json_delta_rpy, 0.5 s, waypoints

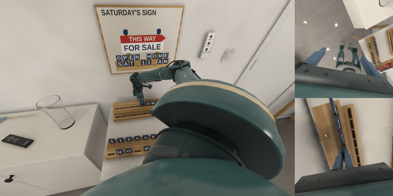R 423 -550 120, -12 -11 -99, -66 75 0, 7. L 383 164 541, 0 0 -100, 0 -100 0, 110. Base. Head -58 40. Camera 74 -72 649, 41 -65 -64, -85 -53 0

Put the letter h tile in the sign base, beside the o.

{"right": {"position": {"x": -1.9, "y": -1.1, "z": -8.1}, "rotation": {"roll": -0.3, "pitch": 0.4, "yaw": 0.0}, "grip": 0.00}, "base": {"forward": -0.3, "left": 0.0, "turn_left": 0.0}, "head": {"pan": 0.1, "tilt": 0.0}}
